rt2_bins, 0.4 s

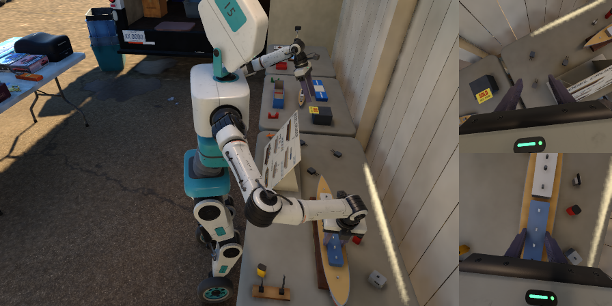R 409 -455 98, 6 22 -97, 97 -26 0, 47. L 538 265 319, 34 -24 -91, -58 -82 0, 70. Base. Camera -48 -1061 1016, 10 79 -61, 99 -12 0

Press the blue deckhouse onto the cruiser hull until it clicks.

0 130 127 138 129 128 127 183 128 128 128 128 128 128 116 128 128 128
